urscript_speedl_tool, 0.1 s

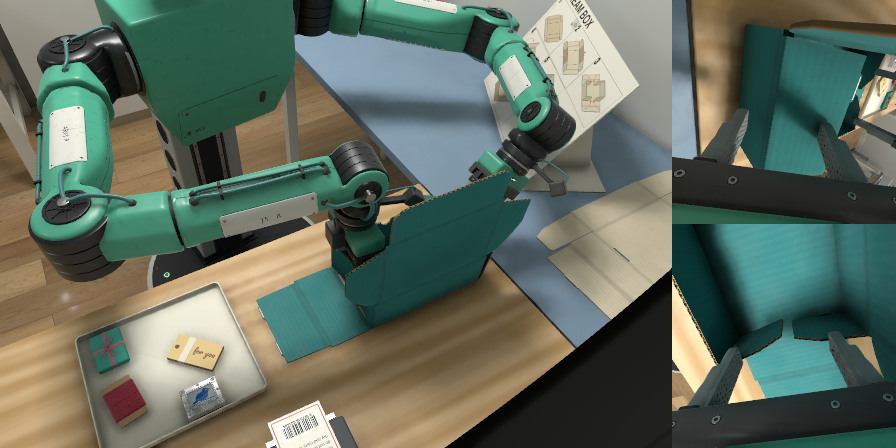R 34 703 544, 0 100 1, 39 0 -92, 87. L 236 694 650, -58 75 -31, -67 -66 -35, 70. Base. Camera 1585, 1 74 67, 100 -1 0

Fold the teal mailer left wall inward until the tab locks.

speedl(in_tool([0.000, 0.000, 0.000, 0.00, 0.00, 0.00]), a=5) # right
rq_move(52) # right
speedl(in_tool([0.003, 0.031, 0.061, 0.75, -0.01, 0.00]), a=5) # left
rq_move(93) # left
set_base([0.000, 0.000, 0.00])
